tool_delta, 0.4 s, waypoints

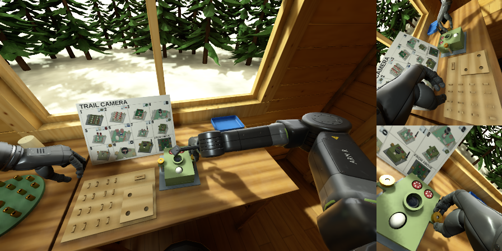R 29 480 352, -1 100 1, -22 -1 98, 18, tips 9 29 124, 25 61 126, 6 63 126, -10 43 56, -22 41 51. L -362 391 209, -1 100 0, -73 0 -68, 13, tips 15 -33 125, 24 -61 126, 7 -61 126, -10 -41 66, -22 -39 59. Base. Camera 563, 1 65 76, 100 -1 0

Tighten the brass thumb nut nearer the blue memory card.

R500500492500500501507t501497500i500504500m500504500r500499500l500500500 L500500500500500500499t500500500m500500500r500500499l500500500 B500500500
